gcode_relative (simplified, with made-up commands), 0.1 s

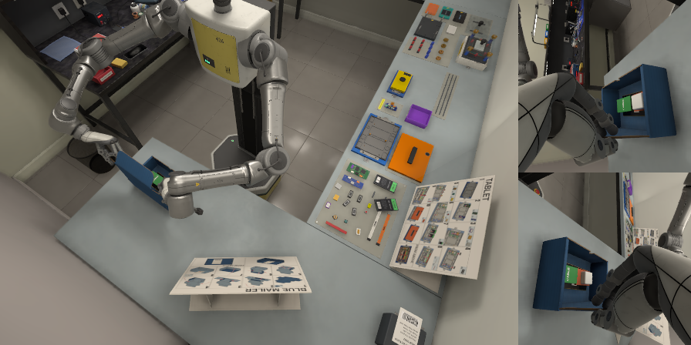R 676 -144 177, 38 49 -79, -78 62 1, 6, tips 16 36 135, 25 56 135, 7 60 136, -11 43 71. L 672 146 176, 39 -48 -78, 77 64 -1, 5, tips 16 -35 134, 25 -53 135, 7 -60 135, -11 -44 71. Base. Camera 786 677 1092, -40 -28 -87, -58 82 0

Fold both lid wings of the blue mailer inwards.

T1 G91 G1 X-2.8 Y2.0 Z0.3 A0.1 B0.0 C-1.9 S0.0
T1 M100 (thumb) 0.7 6.9 -3.3
T1 M100 (index) -0.6 -3.2 -1.4
T1 M100 (middle) 0.0 -3.7 -1.9
T2 G91 G1 X-2.9 Y-1.9 Z-0.2 A0.0 B0.0 C1.9 S0.0
T2 M100 (thumb) 0.7 -6.9 -4.0
T2 M100 (index) -1.0 3.5 -1.5
T2 M100 (middle) -0.4 3.3 -2.0
